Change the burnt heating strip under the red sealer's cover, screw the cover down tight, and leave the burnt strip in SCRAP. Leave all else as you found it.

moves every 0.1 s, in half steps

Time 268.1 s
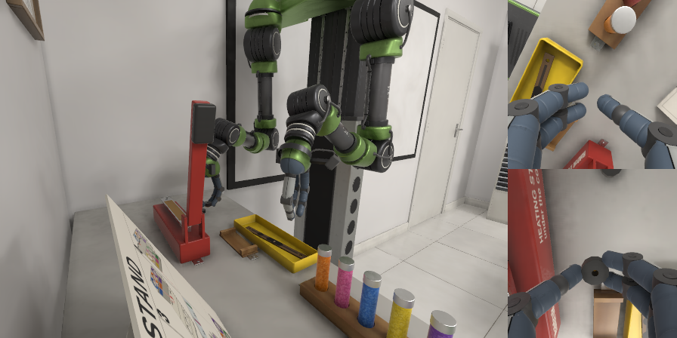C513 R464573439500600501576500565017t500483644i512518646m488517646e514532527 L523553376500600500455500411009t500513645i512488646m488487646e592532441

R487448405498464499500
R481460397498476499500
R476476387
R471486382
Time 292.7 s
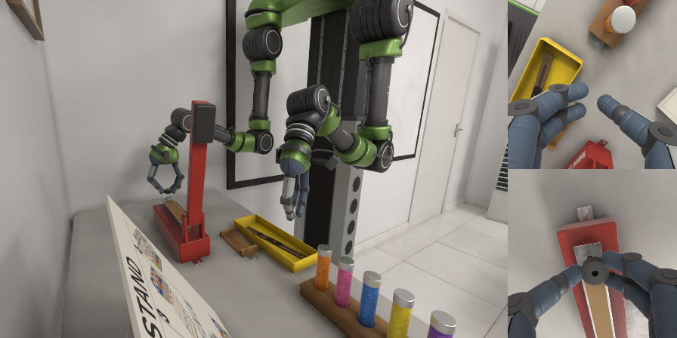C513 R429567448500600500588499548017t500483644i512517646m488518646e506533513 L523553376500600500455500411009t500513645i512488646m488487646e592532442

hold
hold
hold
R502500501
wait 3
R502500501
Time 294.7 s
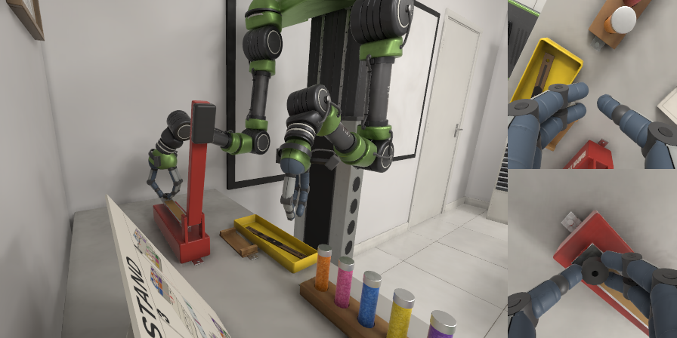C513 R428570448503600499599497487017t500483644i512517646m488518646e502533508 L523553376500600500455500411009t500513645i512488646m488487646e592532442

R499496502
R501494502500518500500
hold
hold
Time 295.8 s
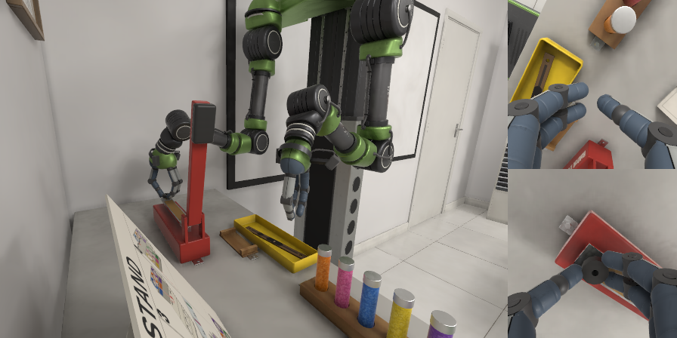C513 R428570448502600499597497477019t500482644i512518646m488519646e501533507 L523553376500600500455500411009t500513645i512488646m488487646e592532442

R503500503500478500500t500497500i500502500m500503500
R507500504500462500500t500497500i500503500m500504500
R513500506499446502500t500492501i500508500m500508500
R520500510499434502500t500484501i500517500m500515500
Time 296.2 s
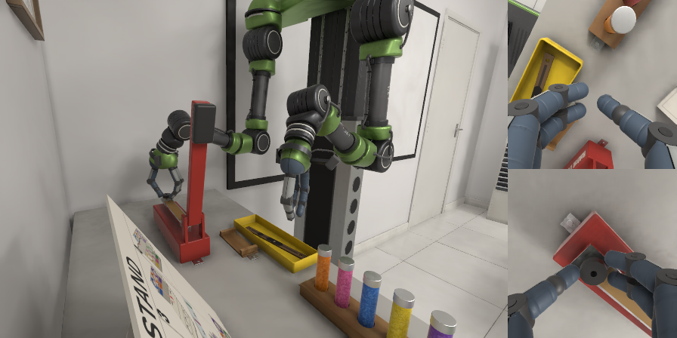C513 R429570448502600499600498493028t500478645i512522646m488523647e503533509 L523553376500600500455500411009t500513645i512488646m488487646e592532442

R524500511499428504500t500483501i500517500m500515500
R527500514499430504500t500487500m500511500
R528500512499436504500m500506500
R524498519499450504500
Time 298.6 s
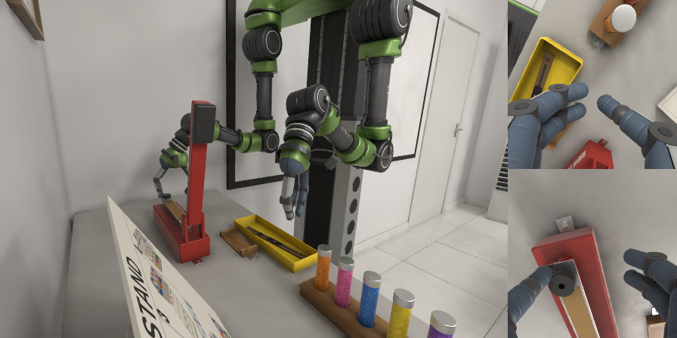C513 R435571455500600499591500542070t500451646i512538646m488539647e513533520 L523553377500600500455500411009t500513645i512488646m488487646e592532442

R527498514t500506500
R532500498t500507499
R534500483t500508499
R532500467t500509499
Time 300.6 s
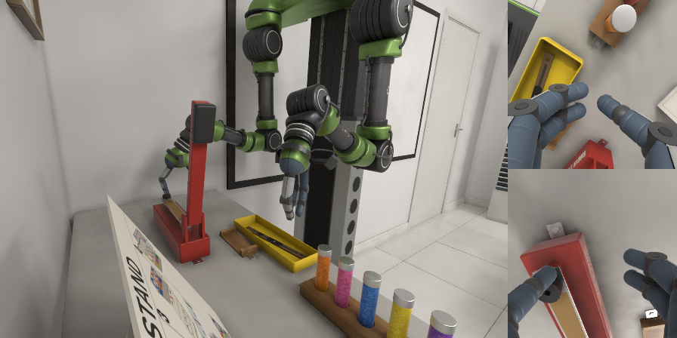C513 R438571457499600500592500540064t500457646i512538646m488539647e516533523 L522553377500600500455500411009t500513645i512488646m488487646e592532441

R525498455t500506499
R515498446
R497498451t500496501
R481500465t500492501
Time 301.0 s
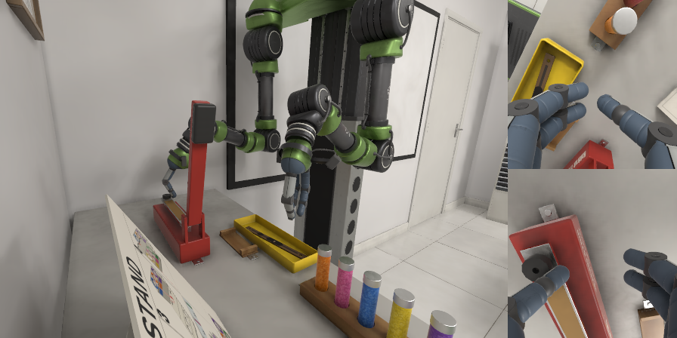C513 R442570450499600500591501541053t500468644i512538646m488539647e513533521 L523553376500600500455500411009t500513645i512488646m488487646e592532442

R468500481t500491501
R461500499t500489501
R457500513t500488501
R461500520t500488501
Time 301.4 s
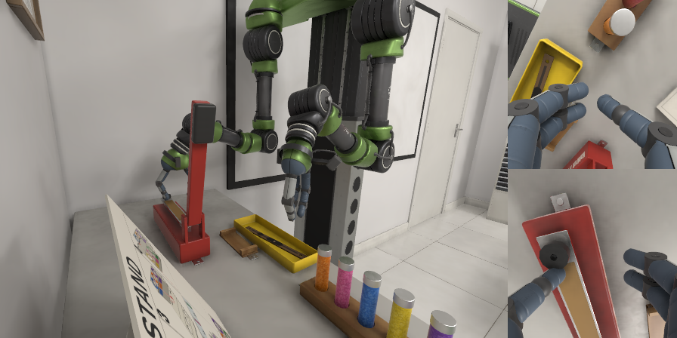C513 R437570447500600499590501543060t500461645i512538646m488539647e510533518 L523554376500600500455500411009t500513645i512488646m488487646e592532441

Rt500492500
R486500513t500498500
Rt500502500
R499498502t500505500
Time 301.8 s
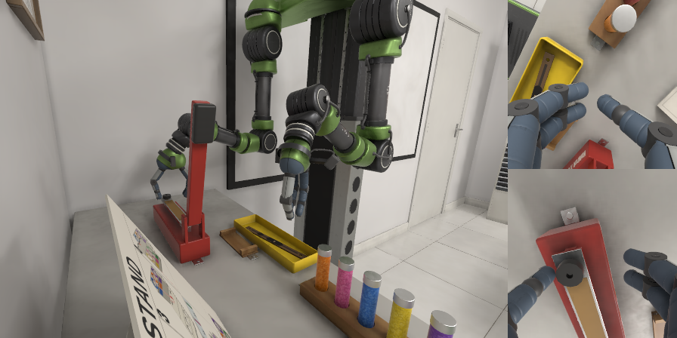C513 R434571450500600500591500542067t500454645i512538646m488539647e510533517 L523553377500600500455500411009t500513645i512488646m488487646e592532442

Rt500505500
Rt500504500
hold
R503498505t500504500
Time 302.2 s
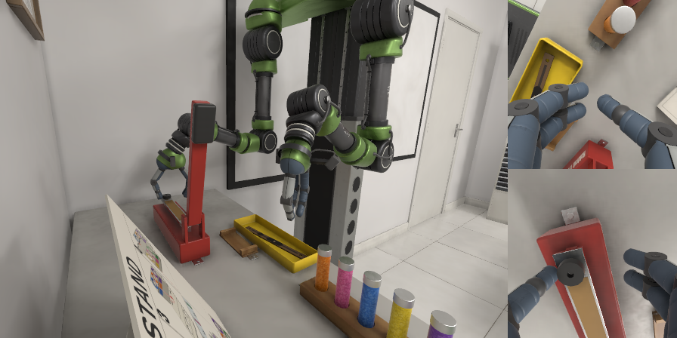C513 R434571450500600500591500542064t500458646i512538646m488539647e510533517 L523553376500600500455500411009t500513645i512488646m488487646e592532442

R507498519
R511498534
R517498544t500505500
R522498541
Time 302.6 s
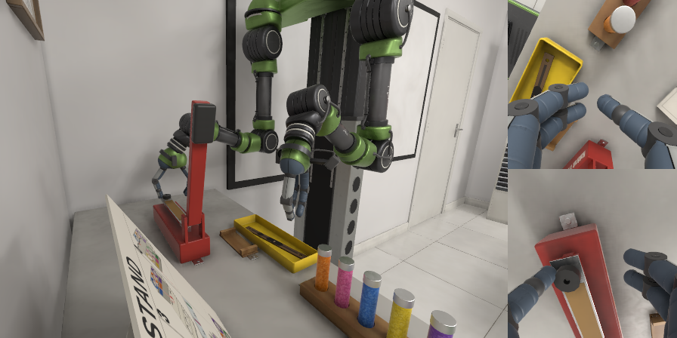C513 R434571453499600500591501542066t500455646i512538646m488539647e512533519 L523554376500600500455500411009t500513645i512488646m488487646e592532442

R530500527t500508499
R535500510t500509499
R538500490t500508499
R534500474
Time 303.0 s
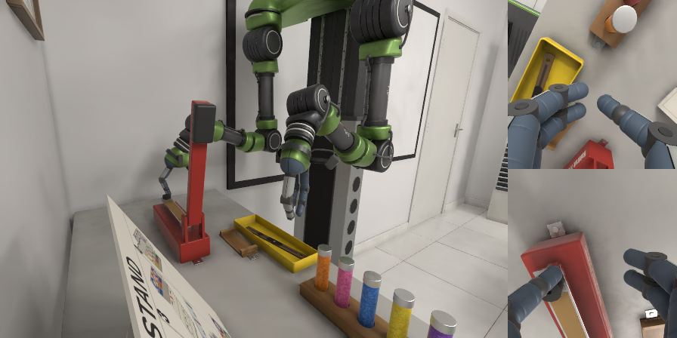C513 R438571457499600500591501541059t500462645i512538646m488539647e516533522 L523553377500600500455500411009t500513645i512488646m488487646e592532442

R527500462
R517500455t500498500
R499500458t500495501
R487500463t500492501
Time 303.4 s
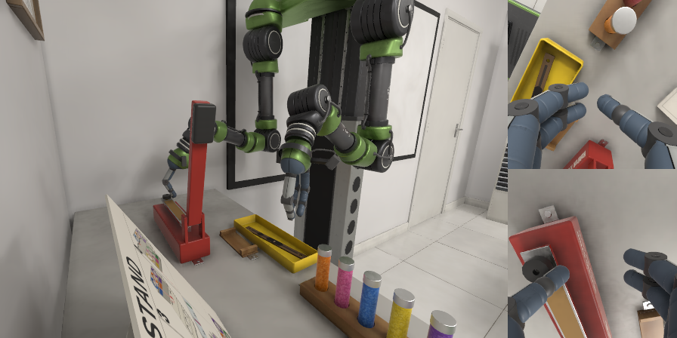C513 R442571451499600500591501541053t500469644i512538646m488539647e514533522 L523553376500600500455500411009t500513645i512488646m488487646e592532441

R474500476t500490502
R466500488t500488502
R459500505t500486502
R456500517t500484501
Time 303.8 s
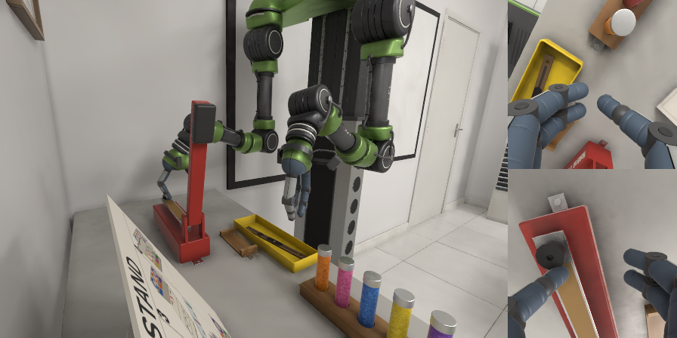C513 R439571447500600499591501542056t500466645i512538646m488539647e511533518 L523553376500600500455500411009t500513645i512488646m488487646e592532441

R462500523t500486500
Rt500493500
Rt500501500
R499498504500500500500t500506500
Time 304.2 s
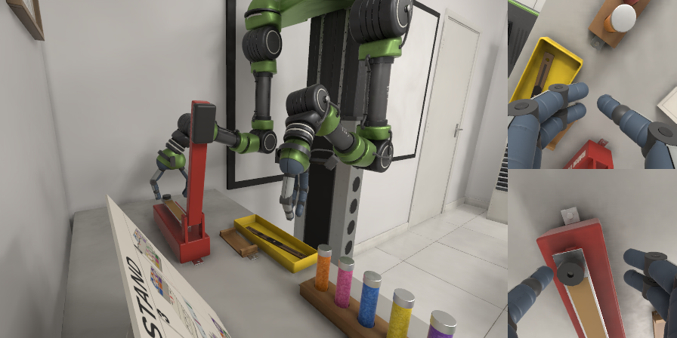C513 R433571450500600500591500542069t500452646i512538646m488539647e510533517 L522553377500600500455500411009t500513645i512488646m488487646e592532442

Rt500507500
hold
R502500501t500503500
Rt500503499
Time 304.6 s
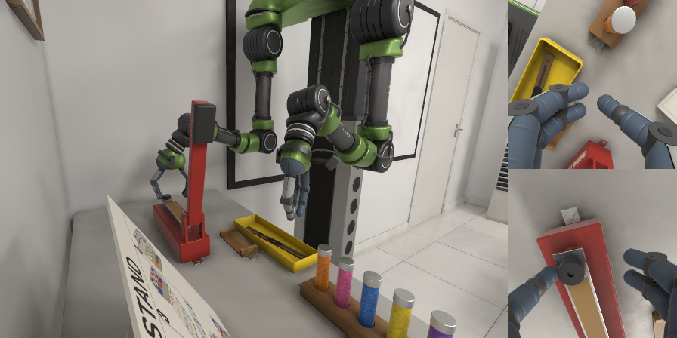C513 R433571450500600500591500542064t500458646i512538646m488539647e510533517 L523553376500600500455500411009t500513645i512488646m488487646e592532441

Rt500503499
Rt500503499
R506498502t500504500
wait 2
Rt500505500
hold
Rt500506500
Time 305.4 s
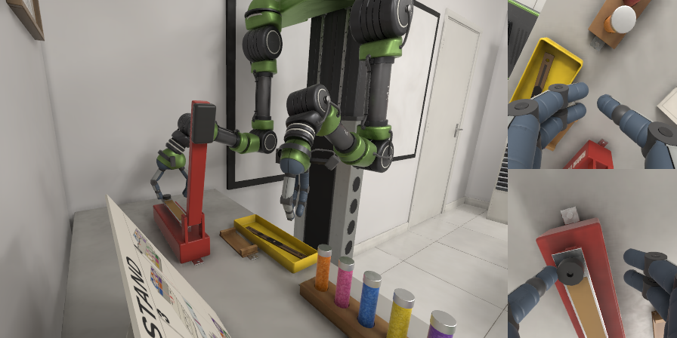C513 R434571450500600500591500542064t500458646i512538646m488539647e510533517 L523553376500600500455500411009t500513645i512488646m488487646e592532442

hold
R505500504t500507500
R510500507
R512500516t500507500
R513500529t500508499
R512500539
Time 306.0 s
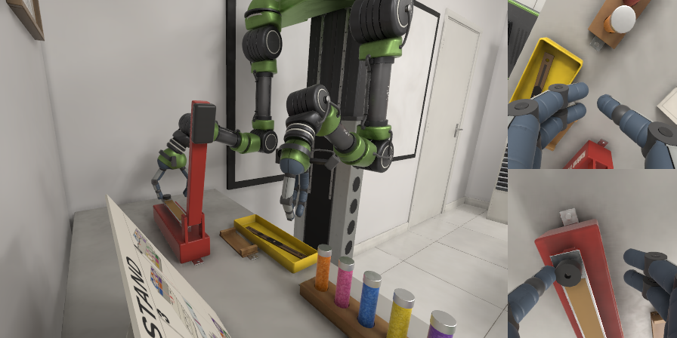C513 R434571451500600499591501542066t500455646i512538646m488539647e511533518 L523554376500600500455500411009t500513645i512488646m488487646e592532442

R517500542t500512499
R526500534t500514499
R534498518t500514499
R538498498t500511499
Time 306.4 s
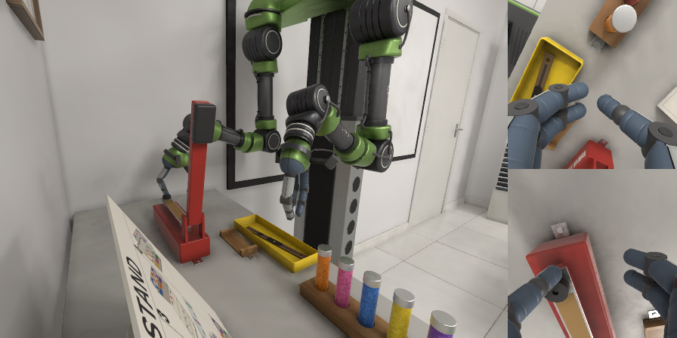C513 R437571457500600500591500541058t500464645i512538646m488539647e515533522 L523553377500600500455500411009t500513645i512488646m488487646e593532442

R537498479
R527500470t500498500
R519500464t500493501
R506500464t500492501
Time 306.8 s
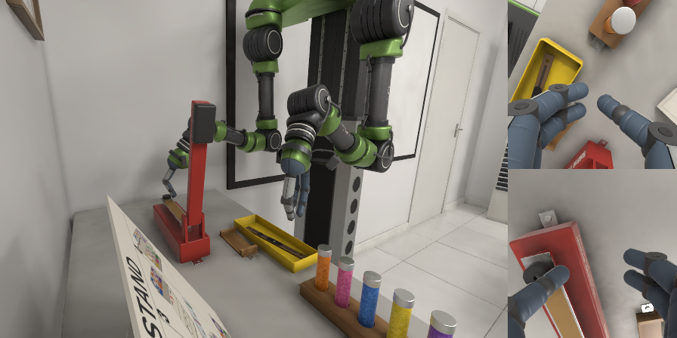C513 R441571453500600500591500542053t500469645i512538646m488539647e515533523 L523553376500600500455500411009t500513645i512488646m488487646e592532441

R493500465t500490501
R481500472t500489501
R470500481t500487501
R463500498t500486501
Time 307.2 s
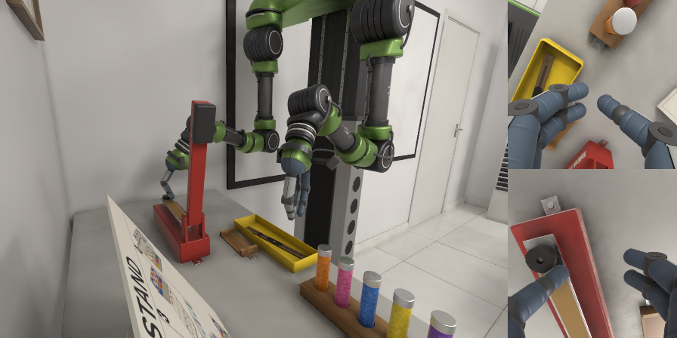C513 R441571448500600500591500542053t500468645i512538646m488539647e512533520 L523553376500600500455500411009t500513645i512488646m488487646e592532441

R461500514t500484501
R462500531t500480501
R466500547t500476501
R471500558t500473500
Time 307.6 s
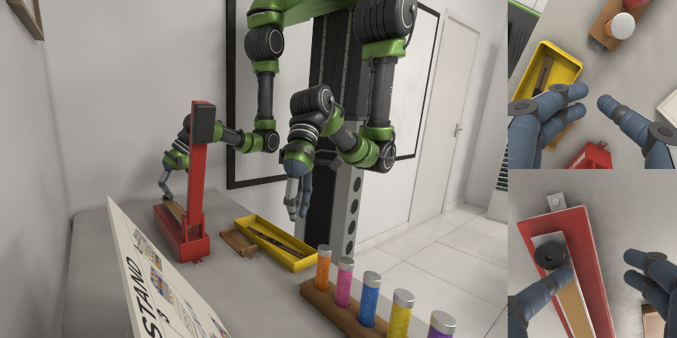C513 R440571448501600499589500545049t500472644i512538646m488539647e512533519 L524554375500600500455500411009t500513645i512488646m488487646e593532441

R478500564t500471500
R485502562t500469499
R492502506498500499500t500473500i500496500m500496500 B500500500
R494506478495500496500t500470501
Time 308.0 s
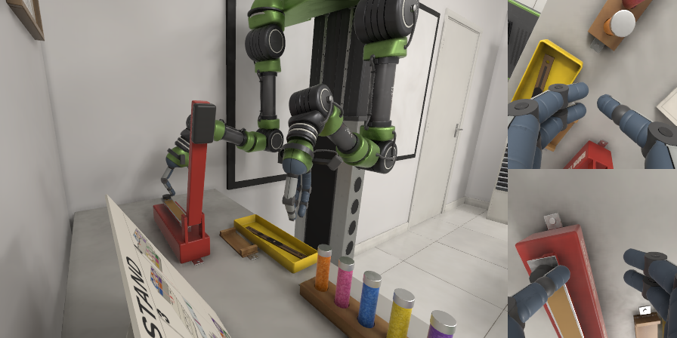C513 R439570456500600499589500545054t500467644i512538646m488538647e516533522 L523553377500600500455500411009t500513645i512488646m488487646e592532441

Rt500474501m500496500
Rt500472501
Rt500470501
R490504485t500462499i500505500m500505500
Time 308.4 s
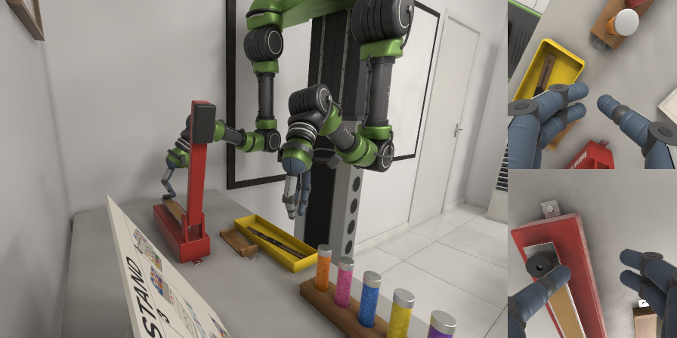C513 R441570451502600497589500546049t500469645i512535646m488535647e514533521 L524553376500600500455500411009t500513645i512488646m488487646e593532441

R491498502t500459497i500507500m500507500
R494488513t500462495
R496472515
R504464509t500511501
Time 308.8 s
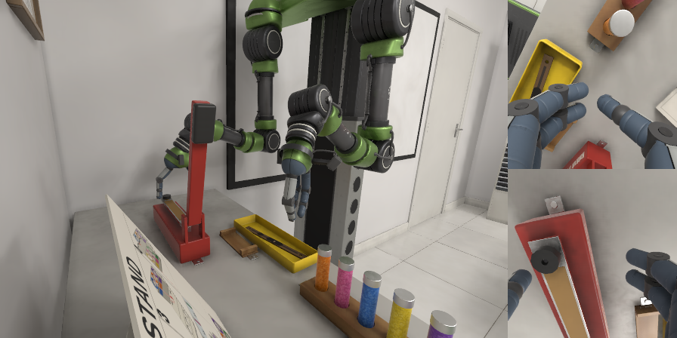C513 R440569450502600497588499547095t500429642i512541646m488541647e514533520 L523553376500600500455500411009t500513645i512488646m488487646e593533441

R505468504t500525504
R506480502t500525503
Rt500515501
Rt500507500
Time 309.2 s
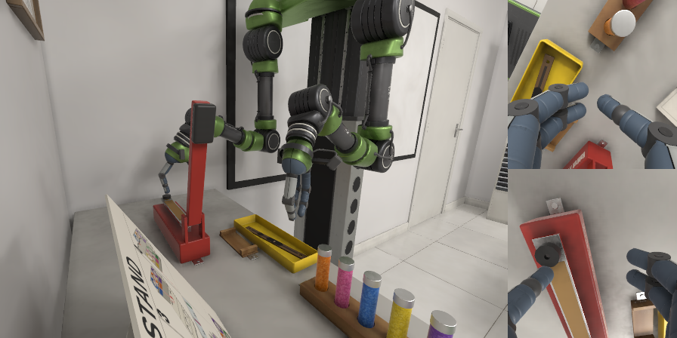C513 R441565451502600497588499547070t500454645i512541646m488541647e513533520 L524553376500600500455500411009t500513645i512488646m488487646e593532441

hold
hold
hold
hold
R500498500
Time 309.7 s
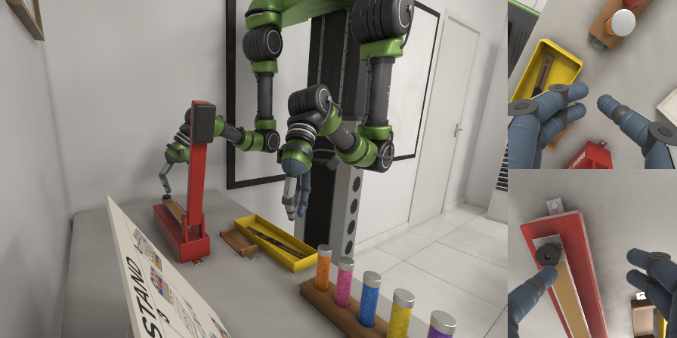C513 R441565451502600497588499547067t500457645i512541646m488541647e513533520 L523553376500600500455500411009t500513645i512488646m488487646e593532441

hold
hold
hold
hold
R482498497501504502500t500503500i500498500m500498500
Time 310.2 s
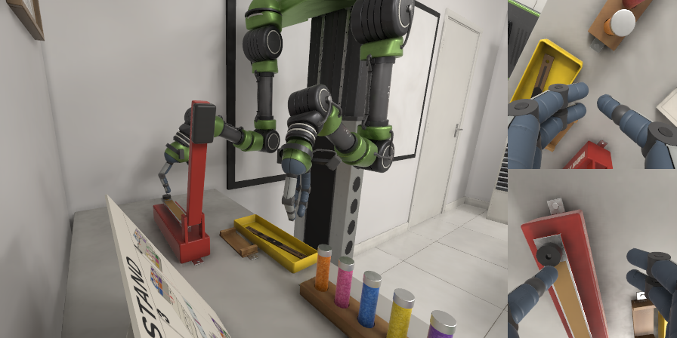C513 R440565451502600497588499547067t500457645i512541646m488541647e513533520 L523553376500600500455500411009t500513645i512488646m488487646e593532441

R462498494503506503500
R449500490505508504500t500508500i500494500m500494500
R447504489505508504500t500503500i500498500m500498500
R463512492t500499500
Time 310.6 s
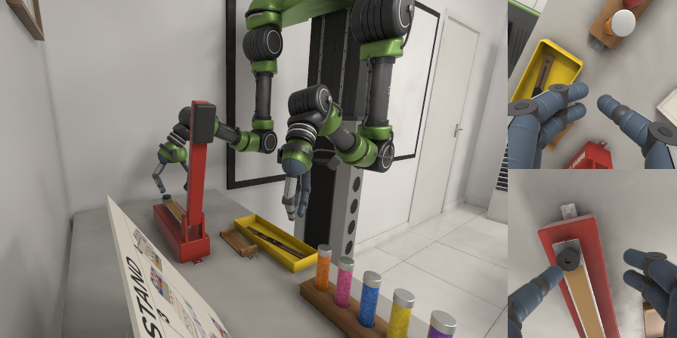C513 R434565449501600499590500544058t500463645i512538646m488538647e509533516 L523553376500600500455500411009t500513645i512488646m488487646e593532441

R478522496t500497500i500501500m500502500
R492528500i500501500m500501500
R499530502m500501500
R501524502
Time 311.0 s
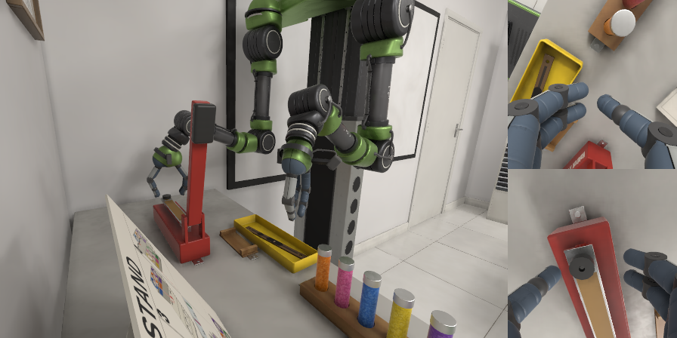C513 R431569449500600500591500542061t500460645i512538646m488539647e508533514 L523553376500600500455500411009t500513645i512488646m488487646e593532441

hold
hold
R502500501500502500500
hold
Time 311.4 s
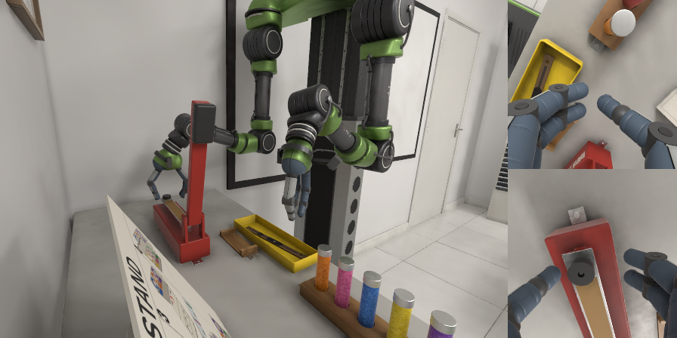C513 R431571449500600500591500542062t500460645i512538646m488539647e508533515 L523553376500600500455500411009t500513645i512488646m488487646e593532441

hold
hold
R513498504
R524498505
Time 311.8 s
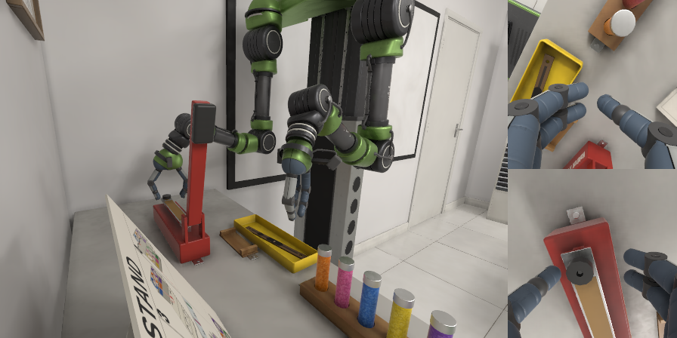C513 R432571449500600500591500541062t500460645i512538646m488539647e508533515 L523553376500600500455500411009t500513645i512488646m488487646e593532441

R526498509
R520498516
R513500529
R508500540t500503500
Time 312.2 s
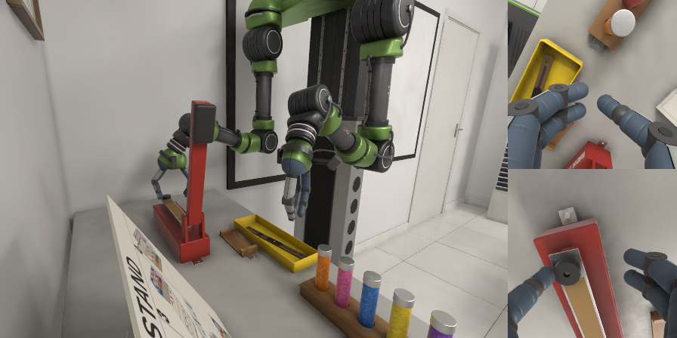C513 R434571451500600500591500542068t500454645i512538646m488539647e511533517 L523553376500600500455500411009t500513645i512488646m488487646e593532441

R510500544t500506500
R518500540t500509500
R528500527t500510500
R537500510t500510500
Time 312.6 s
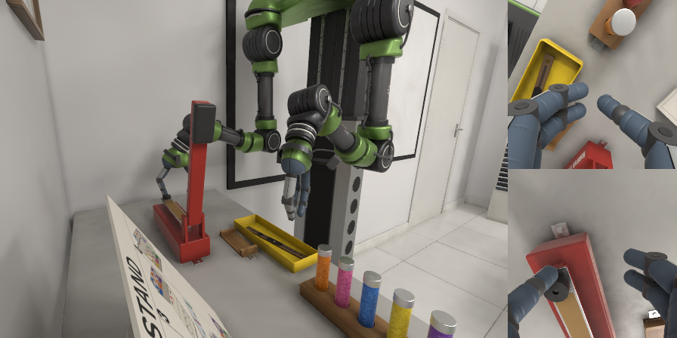C513 R436571457500600500591500541063t500458646i512538646m488539647e515533521 L523553376500600500455500411009t500513645i512488646m488487646e593532441

R549500497t500509499
R556500485
R547498465
R529498450t500497500
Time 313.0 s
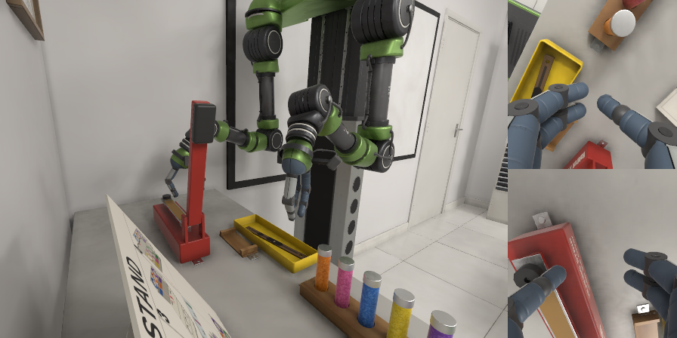C513 R444571454500600500591500541056t500465645i512538646m488539647e517532524 L524553376500600500455500411009t500513645i512488646m488487646e593532441

R500498442t500495501
R476500445
R460500472
R452500499
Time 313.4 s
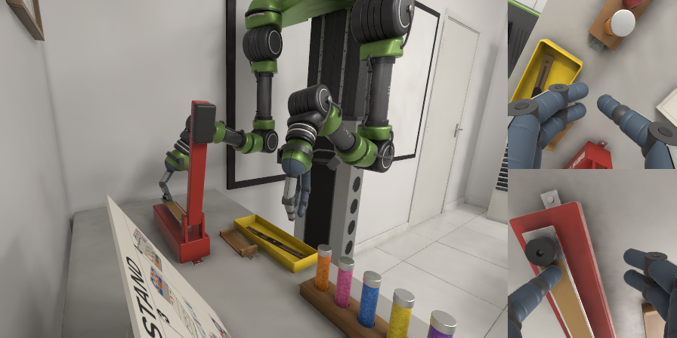C513 R441571446500600501591500541061t500461646i512538646m488539647e512533519 L523553376500600500455500411009t500513645i512488646m488487646e593532441

R456498523t500499500
R466498534
R476498547
R486500556
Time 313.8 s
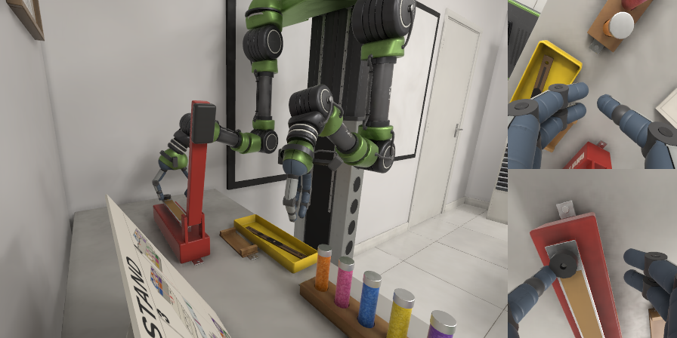C513 R435571449500600500590500543068t500454646i512538646m488539647e511533517 L524554375500600500455500410009t500513645i512488646m488487646e593532441

R501500556
R514500547t500508499
R527500528t500510499
R537498510t500509499
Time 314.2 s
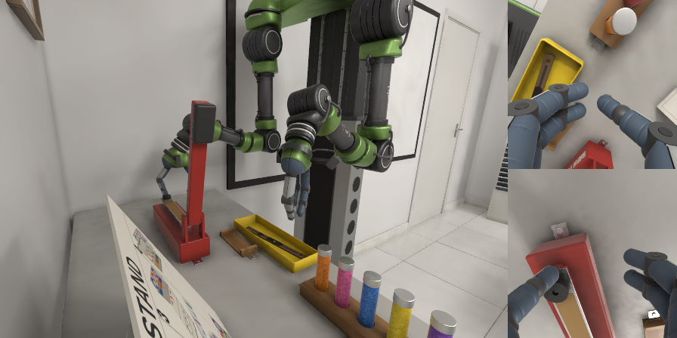C513 R436571457500600500591500541062t500459645i512538646m488539647e515533521 L523553376500600500455500411009t500513645i512488646m488487646e593532442

R549500495t500507500
R556500485
R549500466
R530498452t500497500
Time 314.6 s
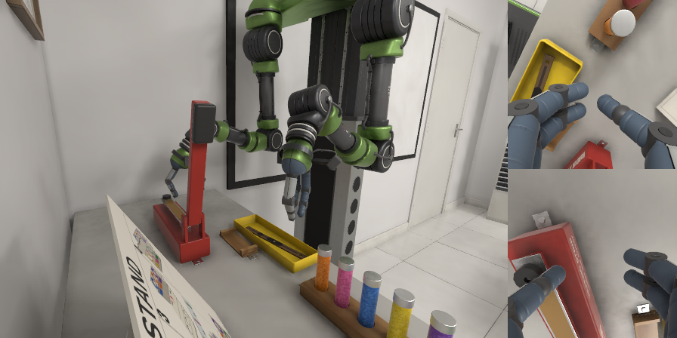C513 R444571454500600500591500541057t500465645i512538646m488539647e517532524 L524553376500600500455500411009t500513645i512488646m488487646e593532441

R499498444t500496500
R476498445t500496500
R459500470
R452500499
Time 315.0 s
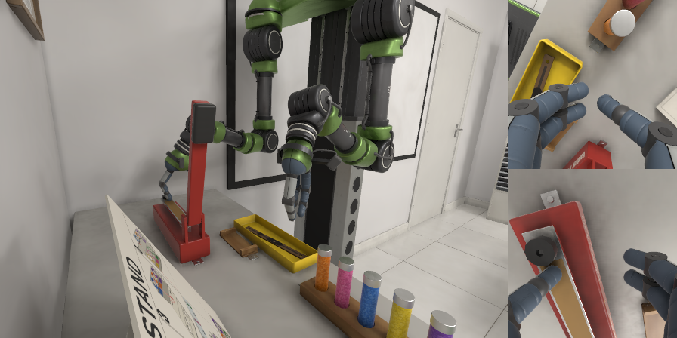C513 R441571446500600500591500541061t500461645i512538646m488539647e512533519 L523553376500600500455500411009t500513645i512488646m488487646e593532441

R456500523
R465498536
R477498545
R483500553
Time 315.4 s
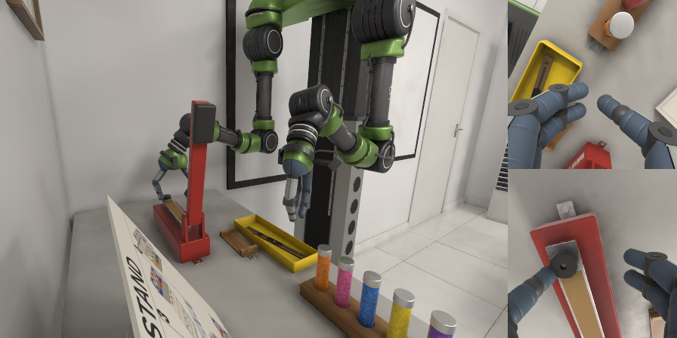C513 R435571449500600500590500543067t500454645i512538646m488539647e511533517 L524554375500600500455500410009t500513645i512488646m488487646e593532441

R481500538t500505500
R476500512t500508500
R477500485t500508500
R482498468t500506500 L502500499
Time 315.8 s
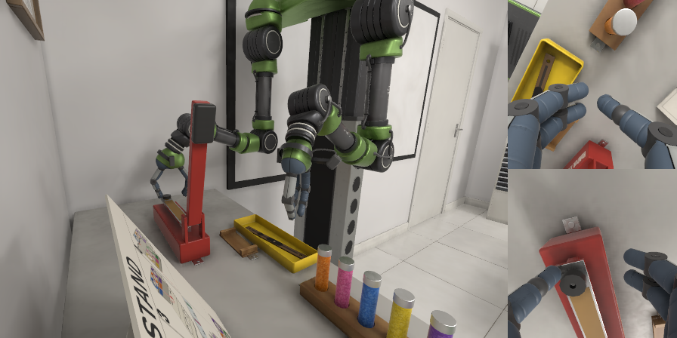C513 R432571452500600500591500542061t500461645i512538646m488539647e510533517 L523553376500600500455500411009t500513645i512488646m488487646e593532442

R490498470t500501500
R497498481t500499500
Rt500498500
hold
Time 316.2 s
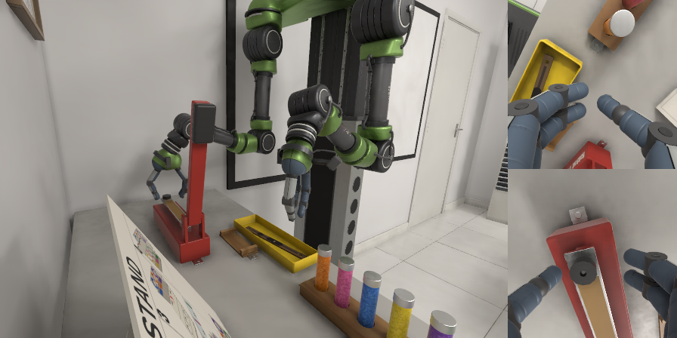C513 R431571448500600500591500542061t500461645i512538646m488539647e508533514 L523554376500600500455500411009t500513645i512488646m488487646e593532441

hold
hold
R491500495t500504500i500496500m500496500
R481500493500502500500t500512500i500488500m500488500
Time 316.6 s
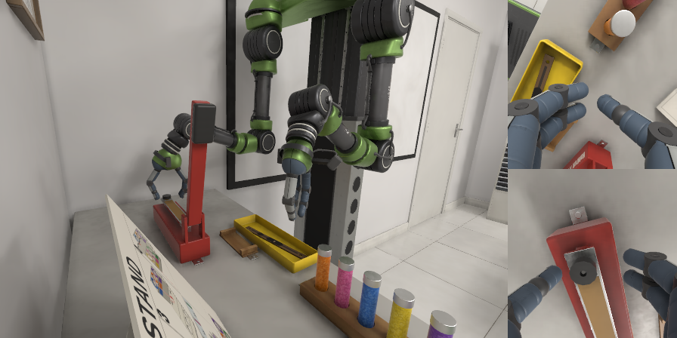C513 R430571448500600500591500542057t500462645i512537646m488537647e508533514 L524553376500600500455500411009t500513645i512488646m488487646e593532441

R481498493500496500500t500512500i500488500m500488500
R489498495500492500500t500512500i500488500m500488500
R496498499499490502500t500512500i500488500m500488500
Rt500512500i500488500m500488500
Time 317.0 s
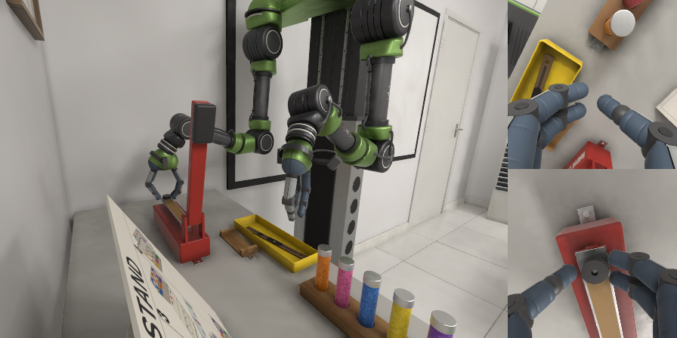C513 R428571447500600500590500544027t500478645i512522647m488522647e506533513 L523553376500600500455500411009t500513645i512488646m488487646e593532441

Rt500505500i500495500m500495500
Rt500510497i500492498m500492498
Rt500522489i500483493m500482492
Rt500534479i500473487m500472486
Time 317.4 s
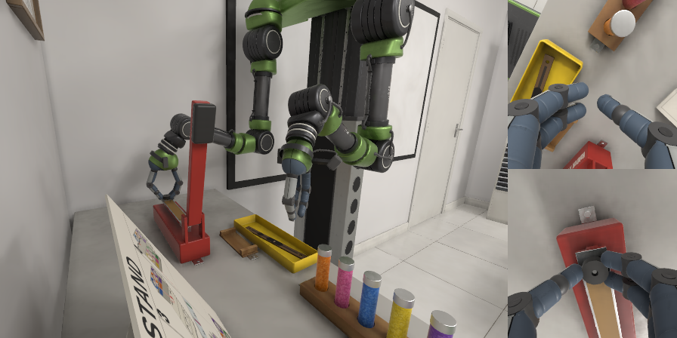C513 R428571447499600500589500545017t500483644i512516646m488518646e506533513 L524553376500600500455500411009t500513645i512488646m488487646e593532441

Rt500534478i500473486m500471485
Ri500472486m500470485
Rt500533480
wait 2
R502496501500502500500
R502496501500514500500
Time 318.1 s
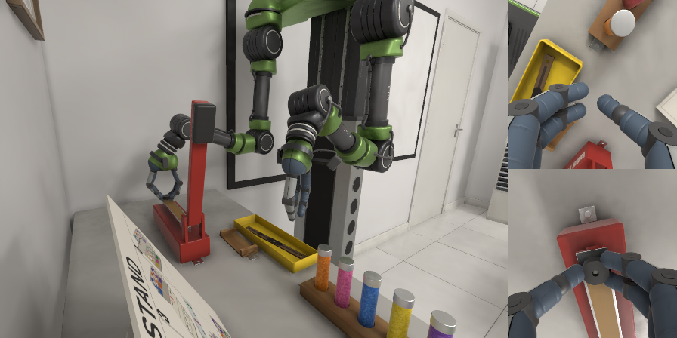C513 R428571447500600501589500545015t500484644i512516646m488517646e506533513 L523553376500600500455500411009t500513645i512488646m488487646e593532441

R501496502500530500500
R501496502500542500500
R501496502499548502500
R501496502499550502500
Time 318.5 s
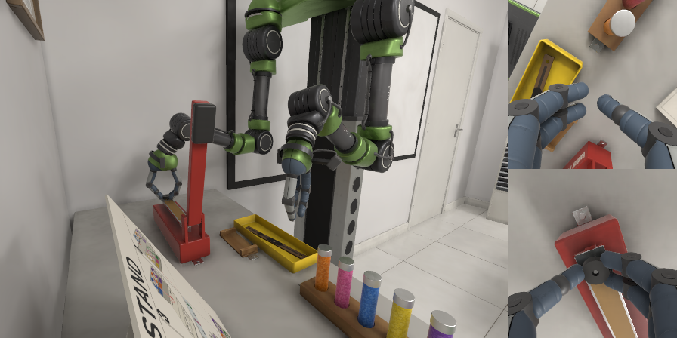C513 R428571447500600501596500527015t500484644i512516646m488517646e505533512 L523553376500600500455500411009t500513645i512488646m488487646e593532441

R503496503499550502500
R501496502499542502500
R501496502499532502500
R503496503500524500500
